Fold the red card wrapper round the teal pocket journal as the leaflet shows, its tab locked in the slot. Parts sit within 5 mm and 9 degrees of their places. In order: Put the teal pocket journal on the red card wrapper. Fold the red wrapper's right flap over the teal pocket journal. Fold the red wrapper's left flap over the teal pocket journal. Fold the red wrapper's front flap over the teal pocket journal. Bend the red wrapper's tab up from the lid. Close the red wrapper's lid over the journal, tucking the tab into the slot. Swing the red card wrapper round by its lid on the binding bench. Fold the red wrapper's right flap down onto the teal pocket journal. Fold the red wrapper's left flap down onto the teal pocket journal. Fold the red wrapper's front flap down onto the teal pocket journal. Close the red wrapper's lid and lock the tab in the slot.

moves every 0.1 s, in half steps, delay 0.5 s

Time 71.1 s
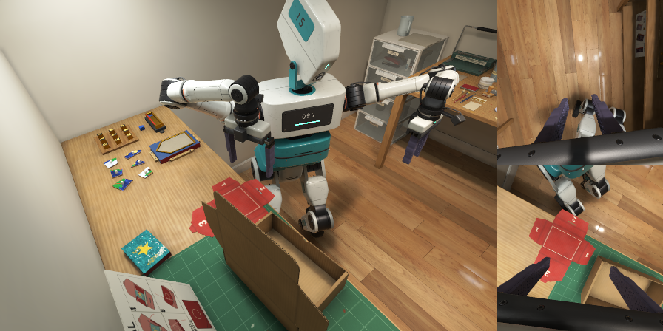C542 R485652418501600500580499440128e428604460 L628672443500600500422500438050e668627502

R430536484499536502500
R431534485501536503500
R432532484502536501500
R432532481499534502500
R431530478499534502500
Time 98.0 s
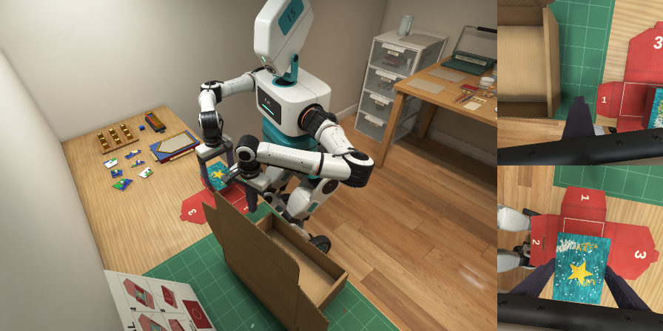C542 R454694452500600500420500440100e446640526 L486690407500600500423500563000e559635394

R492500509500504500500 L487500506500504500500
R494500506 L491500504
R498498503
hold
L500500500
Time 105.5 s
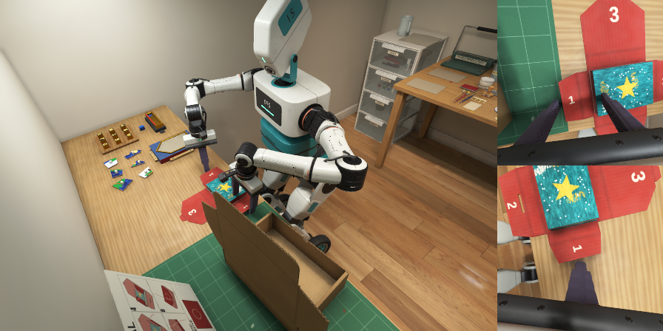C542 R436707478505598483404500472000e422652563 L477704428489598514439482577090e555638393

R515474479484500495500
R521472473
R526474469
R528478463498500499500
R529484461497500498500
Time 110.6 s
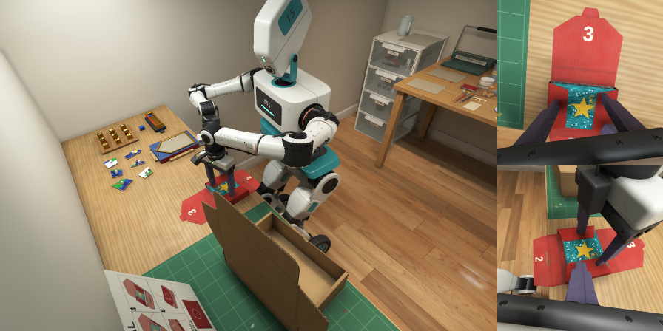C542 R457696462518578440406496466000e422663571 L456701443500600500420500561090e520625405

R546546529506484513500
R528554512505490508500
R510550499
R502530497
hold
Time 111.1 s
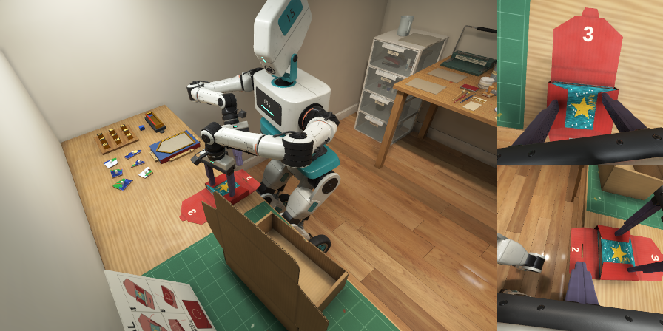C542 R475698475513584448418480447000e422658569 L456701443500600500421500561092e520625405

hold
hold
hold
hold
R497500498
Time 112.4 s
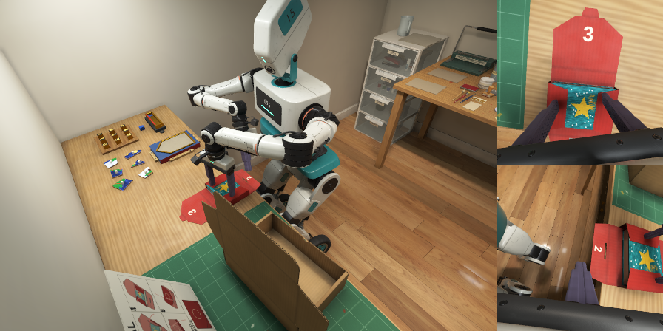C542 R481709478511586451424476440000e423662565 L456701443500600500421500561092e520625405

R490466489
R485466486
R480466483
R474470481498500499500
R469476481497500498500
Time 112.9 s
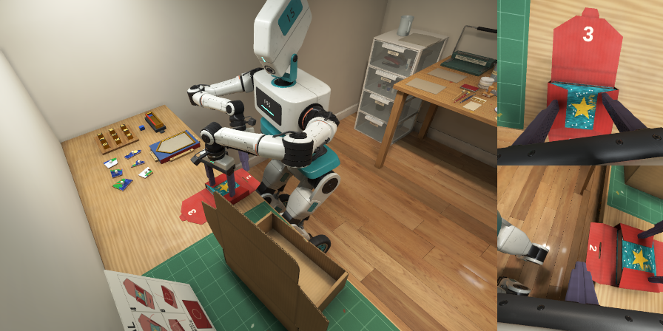C542 R479706476512587451424476440000e422659565 L456701443500600499421500561092e520625405

R463484479495500497500
R461490480495498492500
R462496481497492489500
R464502482499488490500
R467504484502486489500
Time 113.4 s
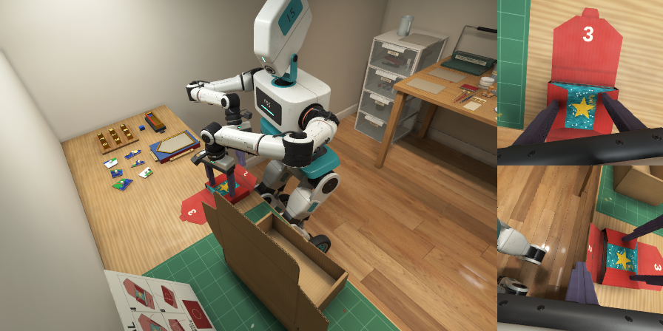C542 R475697473512586451424477440000e422655564 L456701443500600499420500561092e520625405

R472504488504486486500
R479506489503486483500
R479510489504486482500
R483514494505488480500
R488514497505488480500
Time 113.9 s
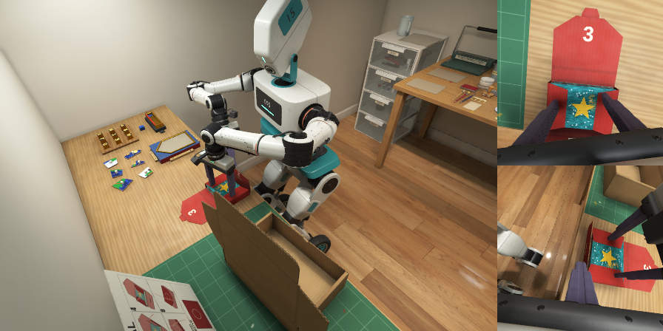C542 R466694468522584450426481436000e422658568 L456701443500600499420500561093e520625405

R493516500506488483500
R496516502506490487500
R500520504504494493500
R500520504
R500516504
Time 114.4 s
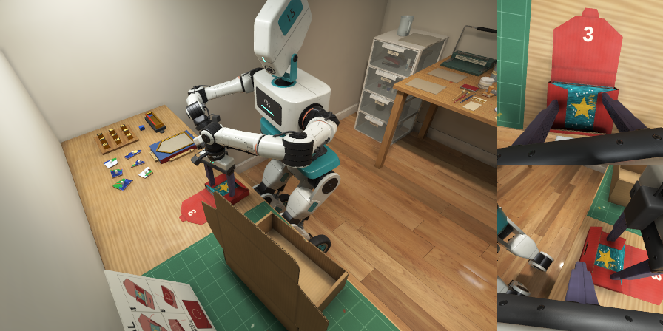C542 R461696466543579458434496425000e423664566 L456701443500600499420500560093e520625405

hold
hold
L501490498
L497472493500500500483
L471468479500498504500
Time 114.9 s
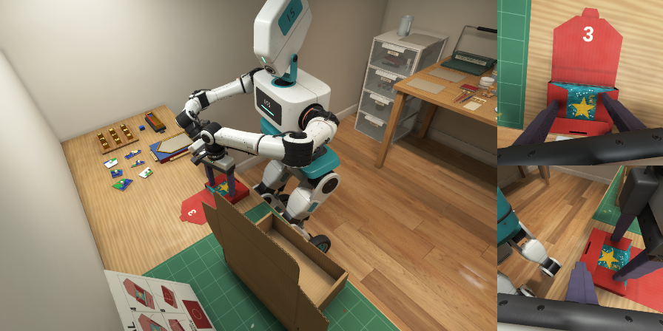C542 R460698466556574463440505420000e424667563 L456701443500600499420500560093e520625405

L444476461499494506464
L427490450496492507500e473498516
L421498446495490508460e466500521
L418502442495490508473e463506522
L419504440495490508472
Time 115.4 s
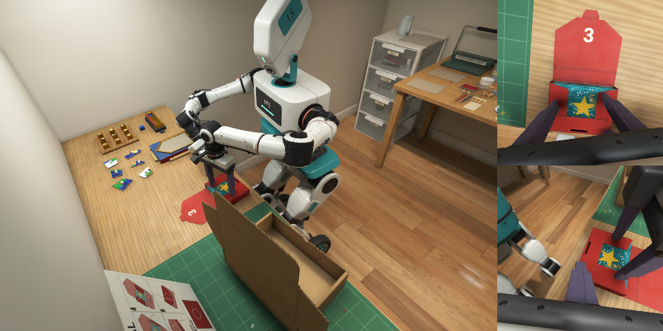C542 R460698466556574463440505420000e424668564 L456698442500600499420500560093e521624405

L418502442494490510500
L418504442492490509483
L421514446492490509500
L429528451494492510500
L455542467
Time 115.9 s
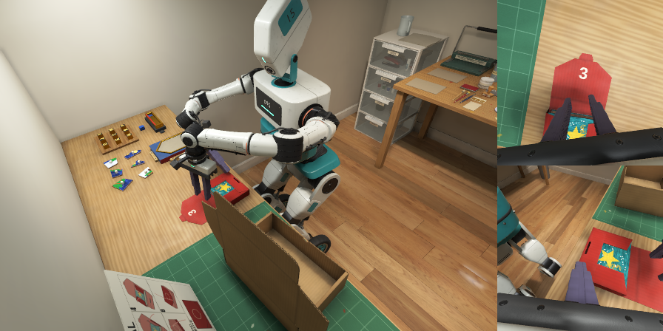C542 R460698466555574463440505420000e424668564 L437695429494600496416497554037e513625410

L479550485498498503500
L492534495
hold
hold
L500508496500498500500
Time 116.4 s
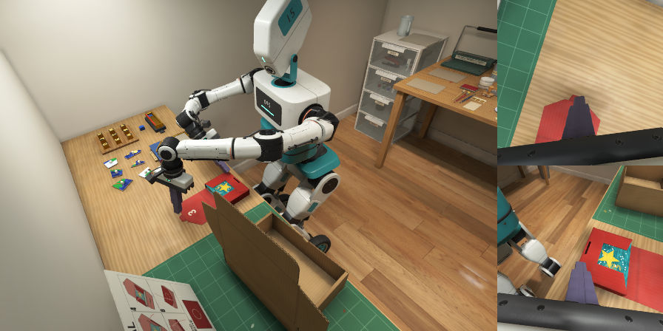C542 R460698466555574463440505420000e424668564 L416698414488599490411494546000e500631418

L501516494
L507512500500498500500
L510504506
L507502507
L506500506
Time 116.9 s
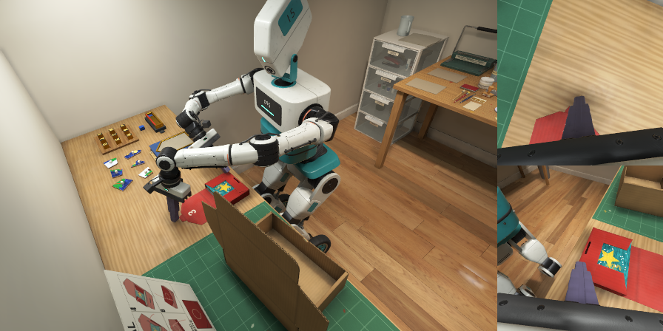C542 R460698466555574463440505420000e424668564 L414705412486598489411493545000e498635419

L506496506
L505490508
L506488509
L508488510
L509492513
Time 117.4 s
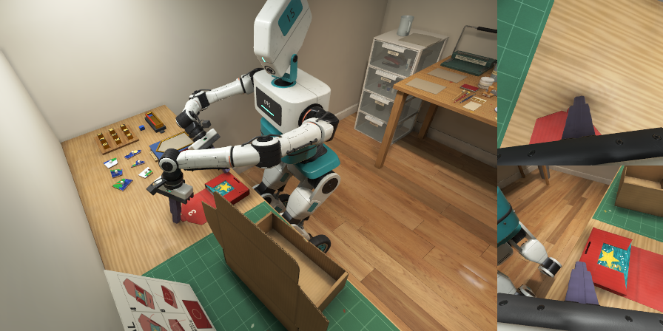C542 R460698466556574463440505420000e424668564 L415707412486598489411492544000e499635417

R500512500 L509496513
L509502515
L507502511
L507508511
L507512511
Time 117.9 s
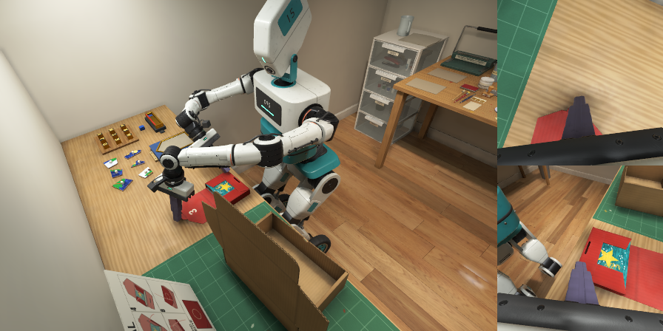C542 R460698466556575463440505420000e424667564 L416704412486598488411492544000e501634416

L509512508
L509508508
L510510506
L508512505
L505514503
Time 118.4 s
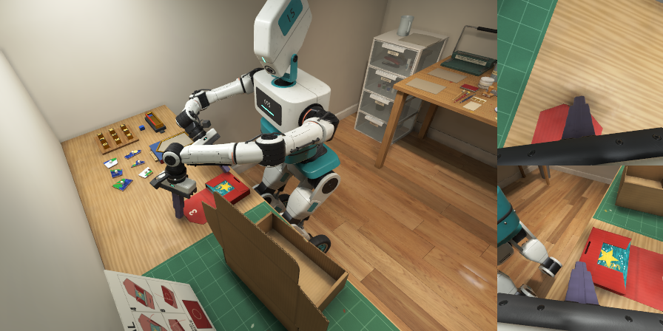C542 R460698466556575463440505420000e424667564 L418704415486598488411493544000e502633415

L502510501
L497496498
L493480493
L481480486
L476494482
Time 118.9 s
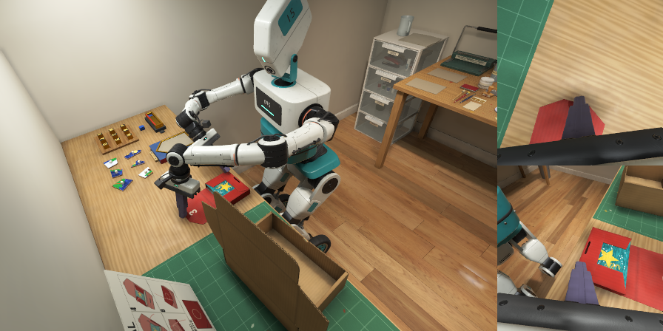C542 R460698466556575463440505420000e424667564 L421706417486598489411492544000e504633414

L484510488
L494518494
L498514499
hold
hold
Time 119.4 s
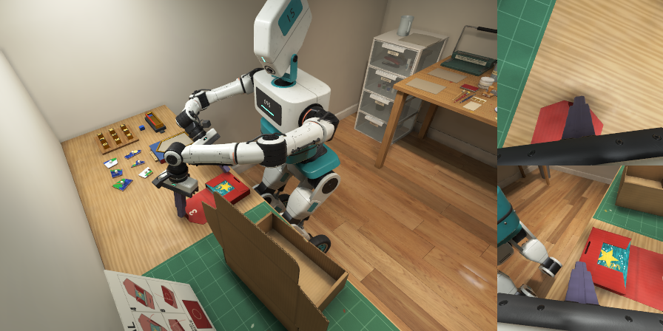C542 R460698466555575463440505420000e424667564 L419703415487598489411493544000e502633415

hold
hold
L497506508505500496500
L498512518507498493500
L503510518508498491500
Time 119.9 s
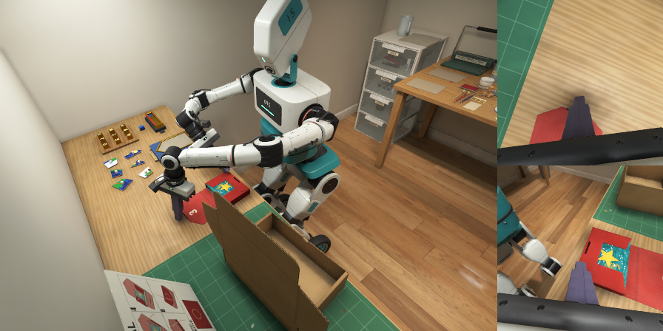C542 R460698466556575463440505420000e424667564 L417706414487599489411493544000e501635416

L507506511507500493500
L506504506506500494500
L504500505503500495500
L502490504504500493500
L504478505507500493500
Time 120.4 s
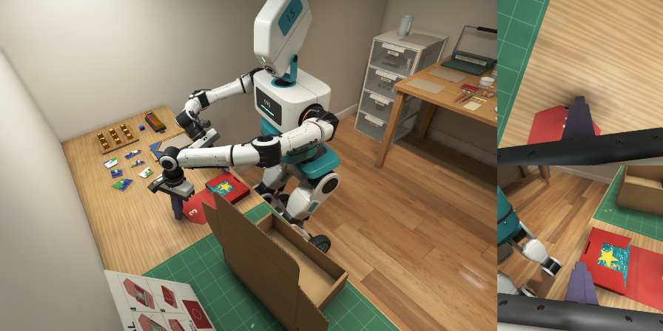C542 R460698466556575463440505420000e424667564 L417707416490599492410495543000e498636419

L507466507507500493500
L511454512507502493500
L519444519507502493500
L528440527508500491500
L544444539511500486500e511466502
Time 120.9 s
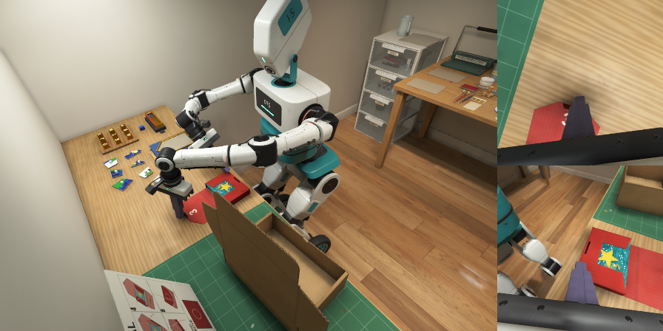C542 R460698466556575464440505420000e424667563 L417706417495600496410497543000e496637421

L557456552514500481500
L564478571520500475500
L562496579521500473500
L538498549514500481500
L513500517
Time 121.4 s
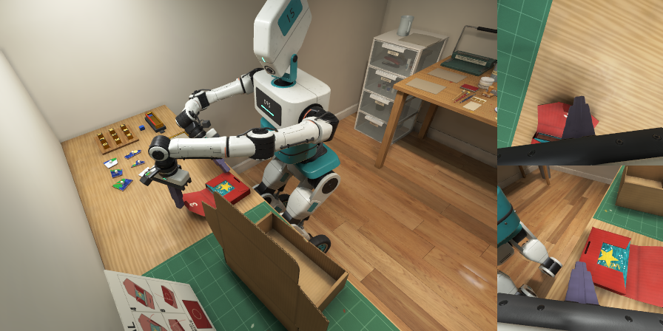C542 R460698466556575464440505420000e424667563 L421692419500600501410500543000e495632423

hold
hold
hold
hold
L498502499
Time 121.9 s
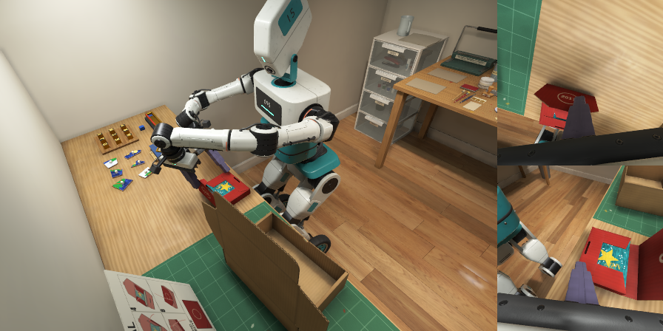C542 R460698466556575463440505420000e424667564 L435686435519597515411510544000e497628423

hold
L498502499
hold
hold
L502540501505498496500
L503580499507498493500
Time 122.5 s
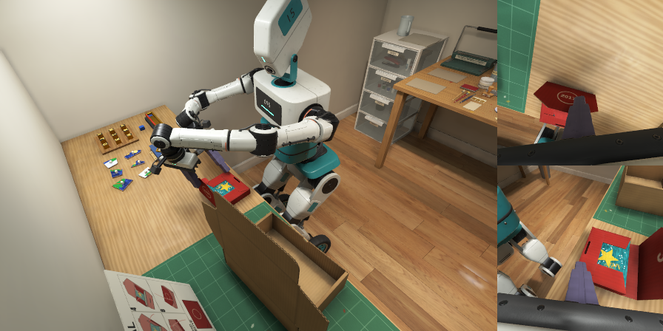C542 R460698466556575464440505420000e424667564 L435686436520597516411511544000e497629423

L500596493502498497500
L495586492498500503500
L502536501496500507500
L509484508493500507500
L518462516491500511500
L526468523489500514500e548456469
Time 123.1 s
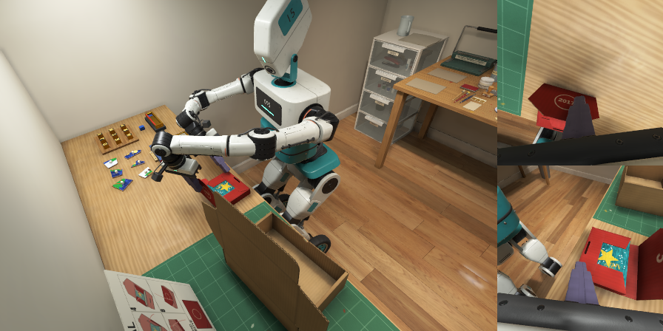C542 R460698466556575463440505420000e424667564 L436694436522596519411512544000e495634422

L532476527488500519500
L538484533489500521500
R502512501 L545492533491498525500
R503512502 L549496531496500528500
R505512503 L550500522502502527500
